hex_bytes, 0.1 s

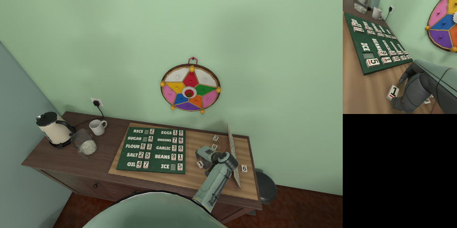R 185 907 404, 0 100 0, -47 -1 88, 29, tips 19 24 148, 19 90 150, 8 52 89, -13 48 80. Base. Head -16 49. Camera 968, 0 75 66, 100 0 0

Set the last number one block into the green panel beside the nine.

7FE7FF821800800800BF4800800800800800800800800800800800800800800800800800
